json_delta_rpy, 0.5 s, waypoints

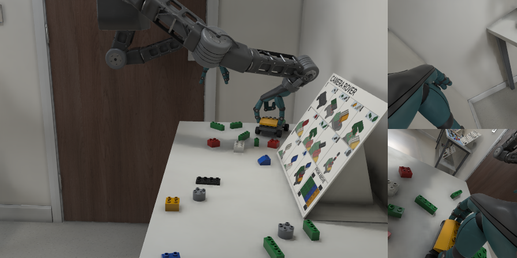R 515 -215 59, -2 0 -100, -87 50 2, 61, tips 15 7 124, 23 82 126, 6 82 125, -10 41 61. L 360 232 120, 1 0 -100, -100 0 -1, 96, tips 15 12 123, 21 -106 124, 4 -106 125, -13 -107 122. Base. Camera 158 -1616 449, 6 96 -29, 100 -6 1

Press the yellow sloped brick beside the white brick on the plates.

{"right": {"position": {"x": 1.1, "y": 2.2, "z": -2.2}, "grip": 0.48, "thumb": {"thumb_x": -0.4, "thumb_y": 4.7, "thumb_z": 0.3}, "index": {"index_x": 0.4, "index_y": -2.9, "index_z": -0.1}, "middle": {"middle_x": -0.1, "middle_y": -2.5, "middle_z": -0.7}, "ring": {"ring_x": 0.0, "ring_y": 0.0, "ring_z": 0.7}}, "left": {"position": {"x": 0.5, "y": 0.1, "z": 0.0}, "rotation": {"roll": -0.4, "pitch": 0.3, "yaw": 0.0}}, "base": {"forward": -0.6, "left": 0.0, "turn_left": 0.0}}
